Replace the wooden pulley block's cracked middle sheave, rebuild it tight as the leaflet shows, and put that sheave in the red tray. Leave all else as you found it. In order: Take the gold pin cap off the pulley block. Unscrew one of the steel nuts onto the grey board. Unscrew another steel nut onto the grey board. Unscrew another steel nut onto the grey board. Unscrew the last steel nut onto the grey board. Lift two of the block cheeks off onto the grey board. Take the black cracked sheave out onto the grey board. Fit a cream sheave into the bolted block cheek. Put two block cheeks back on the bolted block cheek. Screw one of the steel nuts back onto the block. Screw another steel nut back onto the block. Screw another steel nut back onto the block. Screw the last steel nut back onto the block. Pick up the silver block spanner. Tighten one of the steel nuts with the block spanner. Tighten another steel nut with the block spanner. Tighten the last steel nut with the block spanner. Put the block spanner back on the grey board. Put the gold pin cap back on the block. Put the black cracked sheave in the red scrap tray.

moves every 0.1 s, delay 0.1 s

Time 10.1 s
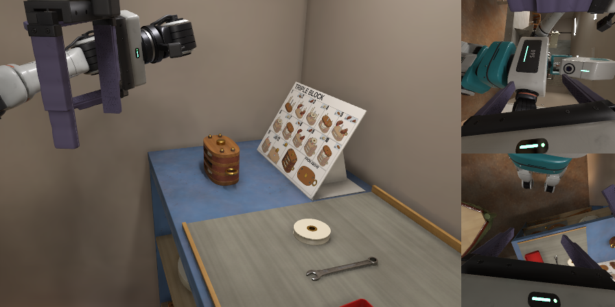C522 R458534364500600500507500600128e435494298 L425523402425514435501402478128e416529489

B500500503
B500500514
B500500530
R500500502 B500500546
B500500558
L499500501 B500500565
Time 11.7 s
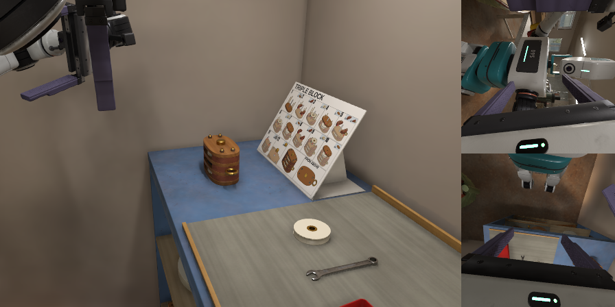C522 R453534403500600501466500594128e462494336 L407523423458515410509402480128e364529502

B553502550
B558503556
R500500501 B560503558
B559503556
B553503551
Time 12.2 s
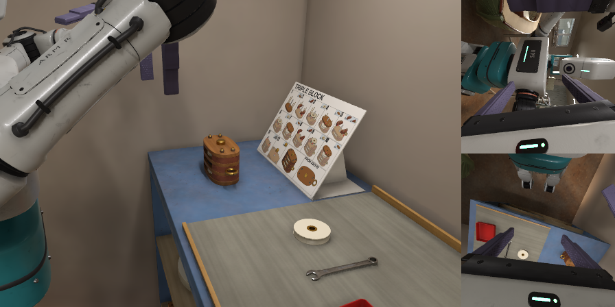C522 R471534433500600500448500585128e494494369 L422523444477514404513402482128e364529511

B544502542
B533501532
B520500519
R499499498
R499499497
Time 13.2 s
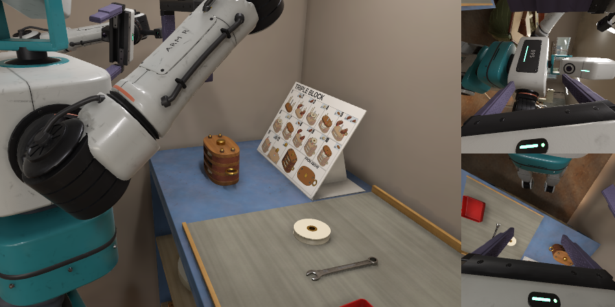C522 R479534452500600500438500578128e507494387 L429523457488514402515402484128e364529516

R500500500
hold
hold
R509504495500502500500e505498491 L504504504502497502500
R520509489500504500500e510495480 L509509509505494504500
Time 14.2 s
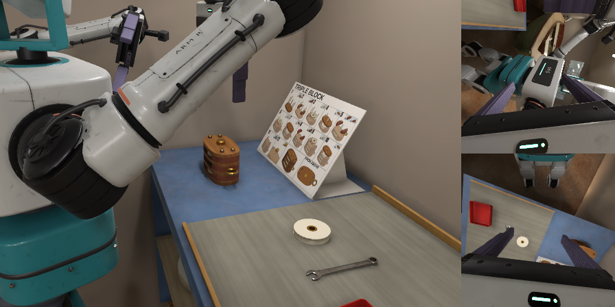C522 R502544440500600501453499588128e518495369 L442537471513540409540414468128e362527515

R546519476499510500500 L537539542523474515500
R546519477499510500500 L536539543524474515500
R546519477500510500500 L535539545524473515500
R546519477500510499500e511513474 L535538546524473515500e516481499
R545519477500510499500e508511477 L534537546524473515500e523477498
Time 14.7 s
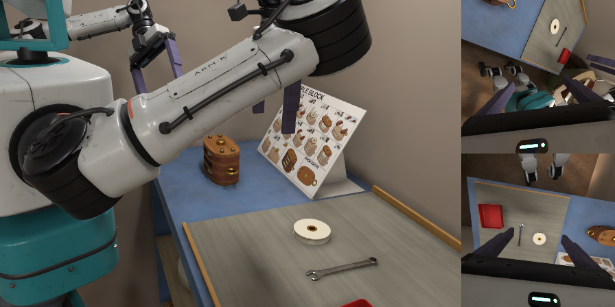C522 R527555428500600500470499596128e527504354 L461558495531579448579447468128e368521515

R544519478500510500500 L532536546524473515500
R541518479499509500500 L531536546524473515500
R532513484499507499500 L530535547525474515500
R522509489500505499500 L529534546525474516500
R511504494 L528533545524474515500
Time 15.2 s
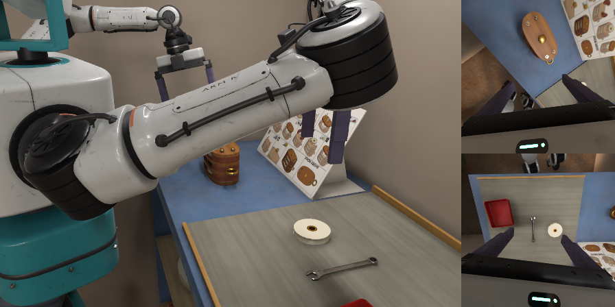C522 R546563418500600500485500599128e530510346 L478577521516599501599484498128e392509512

L526531542523475514500
L522528537520478512500e565510482
L519527530516483510500
L516528522511490506500
L514528517506495503500e526528494
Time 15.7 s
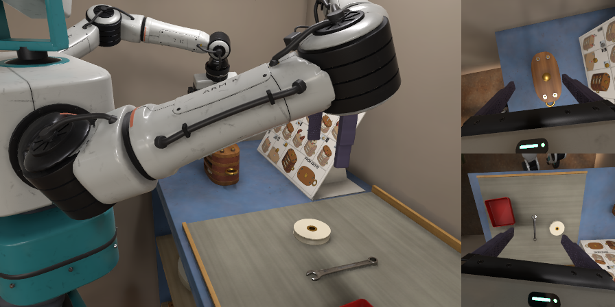C522 R547563417500600500485500599128e531510345 L489592539489594534595500531128e424515504

L511526513e517527498
L508522509
L504512504
L502504500
R500500500
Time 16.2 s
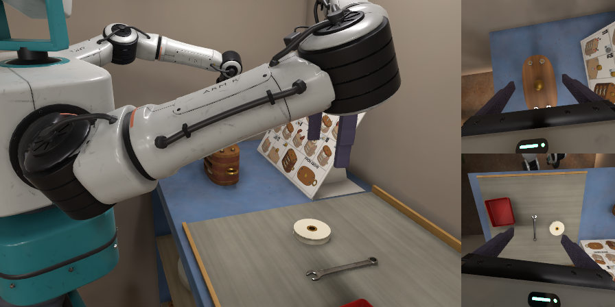C522 R547563417500600500485500599128e531510345 L493601544488593535595500533128e430524503

hold
L499502500
L499509501
L499517502
L499525502
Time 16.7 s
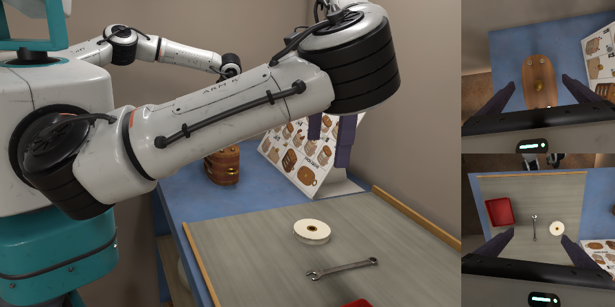C522 R547563418500600500485500599128e531511346 L493606544488593535595500532128e430525503

L500529501
L500528500
L500523500
L500517500
L500511500
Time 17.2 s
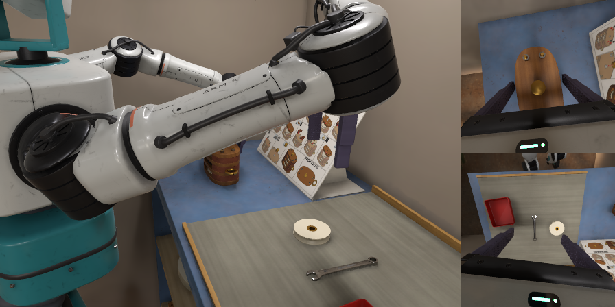C522 R547563418500600500485500599128e531511346 L492618544488593535595500533128e431533503

hold
L500501500
hold
L500500500
L500500500500500500460
L500500500500500500460
L500500500500500500460
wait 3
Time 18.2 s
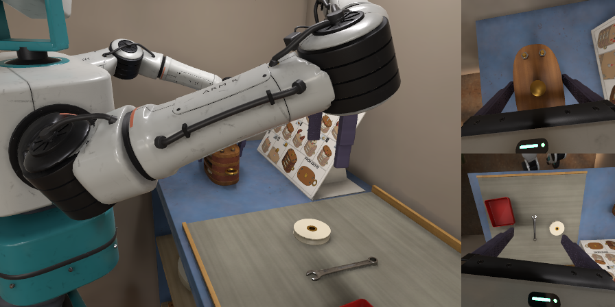C522 R547563418500600500485500599128e531511346 L492620544488593535595500532128e431533503

hold
L500500500500500500460
L499500499500500500460
L499500499500500500490
L499498499500500500490
L499491499500500500490
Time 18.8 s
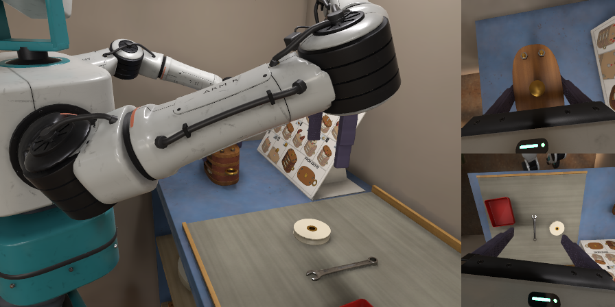C522 R547563418500600500485500599128e531511346 L493620544488593535595500532099e431533503

L499480499
L501466498500501500500
L504456494501504499500
L505453483500509499500
L506458476500513499500
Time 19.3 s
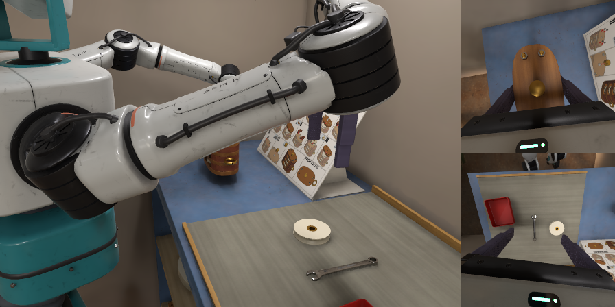C522 R547563418500600500485500599128e531511346 L493606541490593536597500525099e428524504

L507466473500516499500
L507474470500518500500
L508480469500519500500
L509486468500520500500
L508491468500521500500
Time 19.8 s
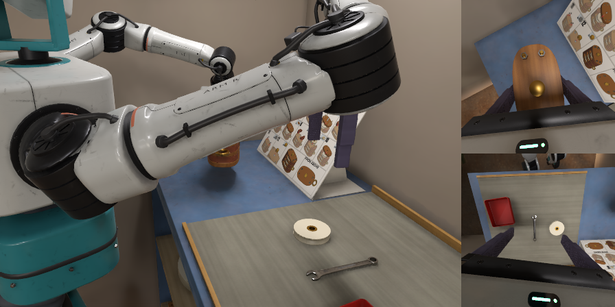C522 R547563418500600500485500599128e531511346 L498596525504593537600500490099e422515505

L507494468499522500500e494491500
L507495468499522500500
L507495467500521500500
L507495467500521500500
L507495467499522500500
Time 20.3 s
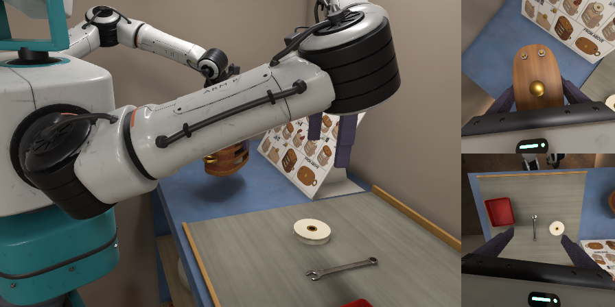C522 R547563418500600500485500599128e531511346 L502596508519593533587500450099e419513505

L506496467499522500500
L506496467500521500500
L506496467500521500500
L506496466500521500500
L505496467500522500500e503499498
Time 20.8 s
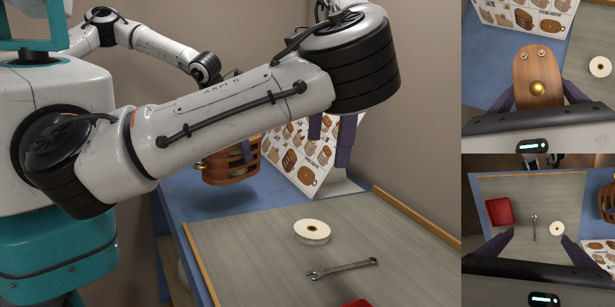C522 R547563418500600500485500599128e531511346 L506597491530593522559500419099e419513506

L506496467499522500500e504500498
L505496467499521500500e504501498
L505496466500521500500e506502497
L505496467500522500500e506502497
L505496466500522500500e507503497
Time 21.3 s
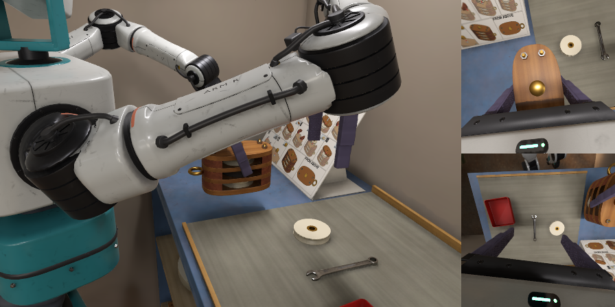C522 R547563418500600500485500599128e531511346 L510597473536593507520500402099e422515504

L504496467500521500500e508505497
L504496467499521500500e509504496
L504495467499521499500e510505495
L504496467500521499500e511505494
L503496467500522500500e513505492
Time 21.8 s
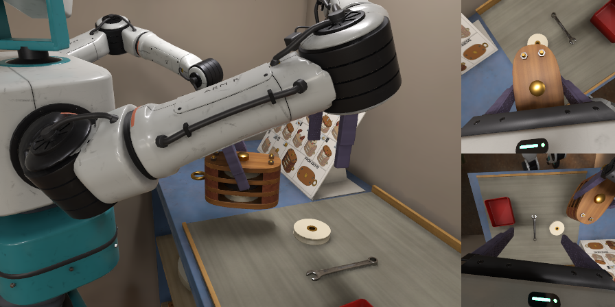C522 R547563418500600500485500599128e531510346 L513598455536593492478500402099e428519502

L504495468500521500500e513506492
L503496469500520499500e513507492
L502498472500519499500e513506491
L501500478499515500500e511508493
L501503485500509500500e509508494
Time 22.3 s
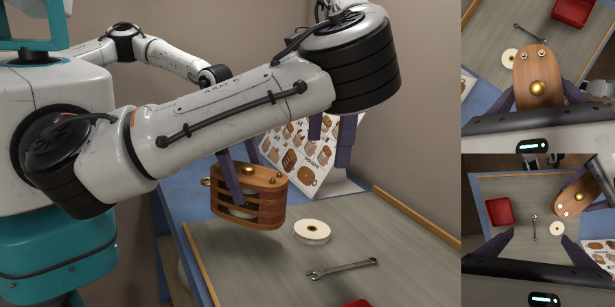C522 R547563418500600500485500599128e531510346 L515600439530593479445499417099e435524498

L500511493500504500500e506508497
L499517498e504509499
L498522500500500500500e504511499
L498522500e503510499
L498516500e503509499
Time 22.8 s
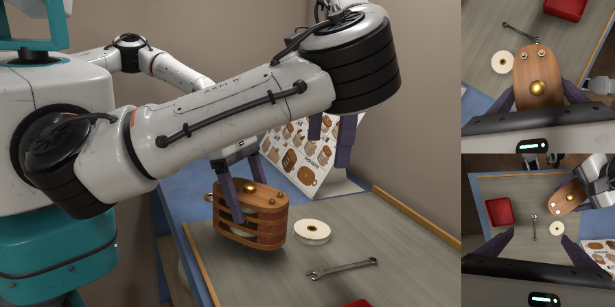C522 R547563418500600500485500599128e531511346 L515612438530593478441500419099e438530497

L499508500e502505499
L499504500e501501499
L498504500e501501499
Le501501500
hold
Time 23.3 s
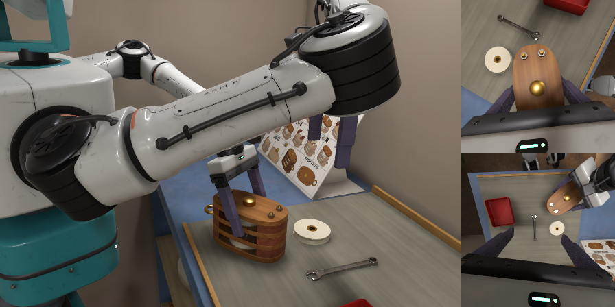C522 R547563418500600500485500599128e531511346 L515617437530593478441500419099e438533497

hold
hold
L499501500500501500521
hold
hold
hold
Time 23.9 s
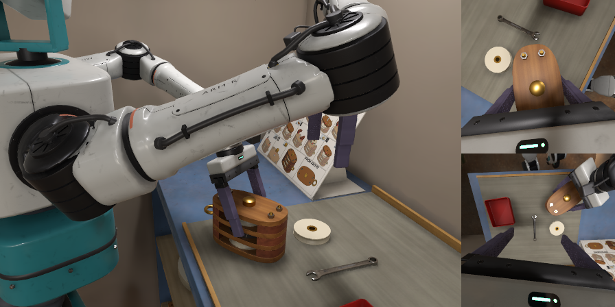C522 R547563418500600500485500599128e531511346 L515617437530593478441500419120e438533497

hold
hold
L499501501499500499500
L497501503495500493500
L493500506489500486500
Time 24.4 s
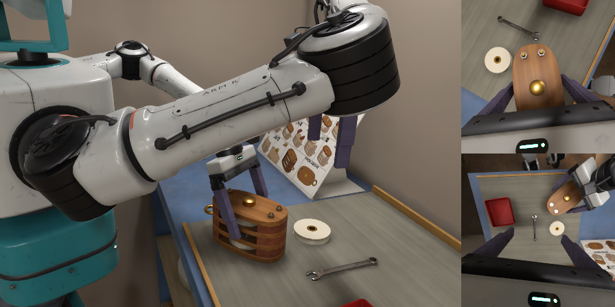C522 R547563417500600500485500599128e531511346 L515618438534591475441500419120e436534500

L489499509483500478500
L486499510479500472500
L487505507478500470500
L490513505479500472500
L495518502483500478500
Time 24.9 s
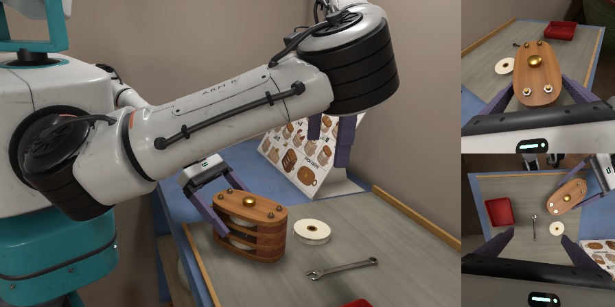C522 R547563418500600500485500599128e531511346 L509620442570550449441500419120e404557515

L500518500488500484500
L503514498493500491500
L503509498497500495500
hold
L501501500
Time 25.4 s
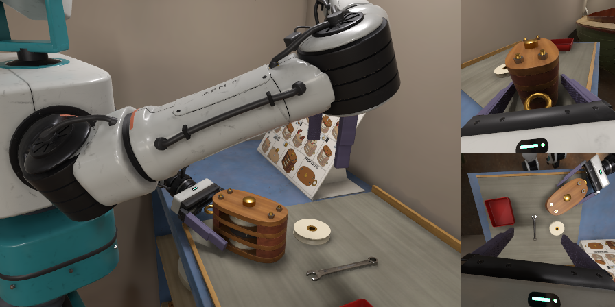C522 R547563418500600500485500599128e531511346 L509626442577531444441500419120e402567513

hold
hold
R491508505500506500460 L500500500499500500460
R481518512500512500460 L500500500499500500460
R471528519500518500460e501500511 L500500500500500500460
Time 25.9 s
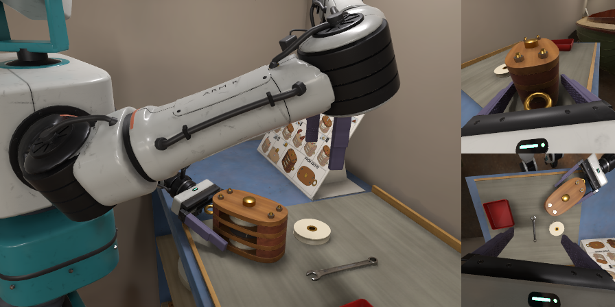C522 R542568421500600500498500600115e531511347 L509626442577531444441500419101e402567513

R464535524500523500460e501500516 L500499500500500500460
R460538525500526500460e501503521 L500499500500500500490
R460539526500527501460e499504525 L500499500500500500490
R460538526501526501478 L500499500500500500490
R462536524501524500500
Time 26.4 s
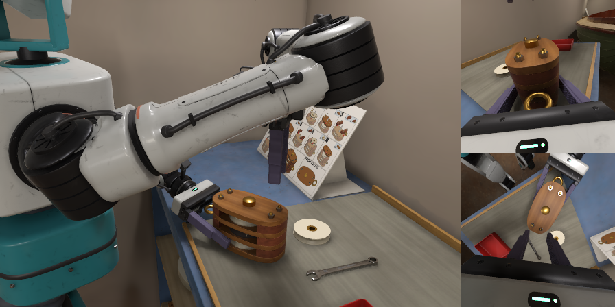C522 R522587434500600500540500592044e530513359 L509626442577531444441500419098e402567513

R470528518501519500500
R480519513501513500500
R490509507501507501500
hold
hold
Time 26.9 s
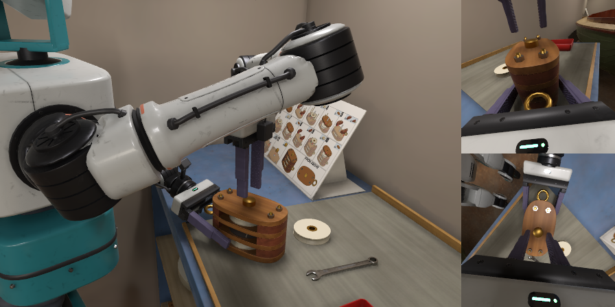C522 R512596440500600500559500581044e529514368 L509626442577531444441500419098e402567513

R501499500500500500500
R500500500
hold
hold
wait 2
R500509500
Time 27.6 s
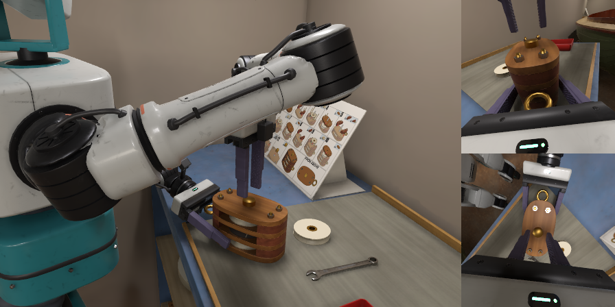C522 R512597440500600500559500581044e529514368 L509626442577531444441500419098e402567513

R500518500
R501518500
R500513500
hold
hold
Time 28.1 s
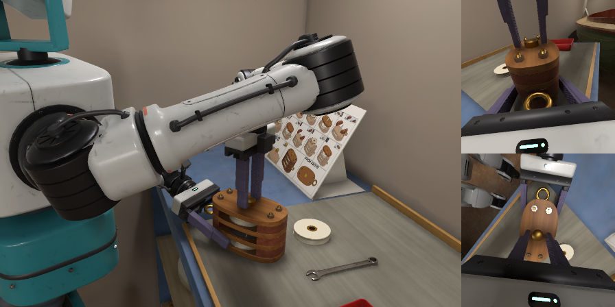C522 R513604440500600500559500581044e530518369 L509626442576531444441500419098e402567513

R500500500
hold
R500500500500500500460
R500500500500500500460
R500500500500500500460
R500500500500500500469
hold
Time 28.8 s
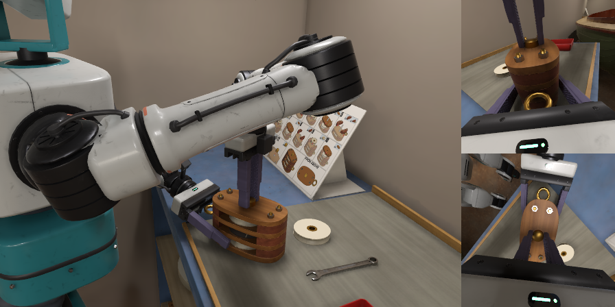C522 R512604439500600500559500581029e530518369 L509626442577531444441500419098e402567513

R500496500
R501491500
R504486495500502500500
R509483489500504500500
R519488475500506500500e504492472
R529495462500509500500e506497459
